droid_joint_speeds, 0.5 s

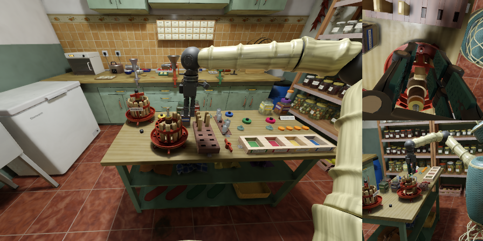R joints 134 40 65 108 -57 -86 -14, 654 -138 201, -1 0 -100, -96 29 1, 27. Torso joints 400. Base. Head -9 33. Camera 138 -15 489, 83 -13 -54, -16 -99 0

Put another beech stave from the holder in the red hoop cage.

[-0.16, 0.15, -0.08, -0.02, -0.22, 0.07, -0.46, 0.76, -0.001, 0.000, 0.000, 0.000, 0.00, 0.00]
